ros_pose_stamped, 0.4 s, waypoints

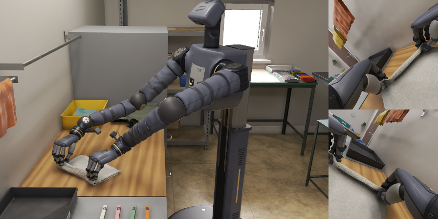R 741 -53 36, 34 35 -87, 70 53 48, 0, tips 15 35 125, 17 52 126, 4 48 125, -12 48 120, -28 49 109. L 648 95 36, 45 5 -89, -86 -25 -45, 0, tips 13 -36 125, 20 -52 126, 4 -50 127, -12 -48 120, -28 -49 109. Base. Camera 834 1274 731, -38 -87 -33, -92 39 1
right_pose: {position: {x: 0.7413, y: -0.0532, z: 0.0361}, orientation: {x: 0.423, y: 0.870, z: 0.240, w: 0.077}}
right_gripper: {position: 0.0000}
right_thumb: {thumb_x: 0.0155, thumb_y: 0.0350, thumb_z: 0.1246}
right_index: {index_x: 0.0169, index_y: 0.0520, index_z: 0.1257}
right_middle: {middle_x: 0.0037, middle_y: 0.0478, middle_z: 0.1255}
right_ring: {ring_x: -0.0121, ring_y: 0.0479, ring_z: 0.1201}
right_little: {little_x: -0.0278, little_y: 0.0494, little_z: 0.1089}
left_pose: {position: {x: 0.6478, y: 0.0953, z: 0.0355}, orientation: {x: -0.772, y: 0.591, z: -0.169, w: 0.164}}
left_gripper: {position: 0.0000}
left_thumb: {thumb_x: 0.0133, thumb_y: -0.0363, thumb_z: 0.1246}
left_index: {index_x: 0.0203, index_y: -0.0520, index_z: 0.1261}
left_middle: {middle_x: 0.0037, middle_y: -0.0500, middle_z: 0.1269}
left_ring: {ring_x: -0.0121, ring_y: -0.0483, ring_z: 0.1203}
left_little: {little_x: -0.0279, little_y: -0.0493, little_z: 0.1094}
base: {forward: 0.0000, left: 0.0000, turn_left: 0.000}

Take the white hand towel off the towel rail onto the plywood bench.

right_pose: {position: {x: 0.7471, y: -0.0496, z: 0.0385}, orientation: {x: 0.423, y: 0.870, z: 0.240, w: 0.077}}
right_gripper: {position: 0.0089}
right_thumb: {thumb_x: 0.0144, thumb_y: 0.0334, thumb_z: 0.1245}
right_index: {index_x: 0.0213, index_y: 0.0606, index_z: 0.1254}
right_middle: {middle_x: 0.0043, middle_y: 0.0616, middle_z: 0.1255}
right_ring: {ring_x: -0.0121, ring_y: 0.0605, ring_z: 0.1219}
right_little: {little_x: -0.0279, little_y: 0.0616, little_z: 0.1096}
left_pose: {position: {x: 0.6533, y: 0.0990, z: 0.0384}, orientation: {x: -0.771, y: 0.592, z: -0.168, w: 0.164}}
left_gripper: {position: 0.0077}
left_thumb: {thumb_x: 0.0153, thumb_y: -0.0340, thumb_z: 0.1243}
left_index: {index_x: 0.0215, index_y: -0.0612, index_z: 0.1253}
left_middle: {middle_x: 0.0042, middle_y: -0.0602, middle_z: 0.1253}
left_ring: {ring_x: -0.0121, ring_y: -0.0592, ring_z: 0.1213}
left_little: {little_x: -0.0283, little_y: -0.0603, little_z: 0.1094}
base: {forward: -0.0001, left: 0.0000, turn_left: 0.001}
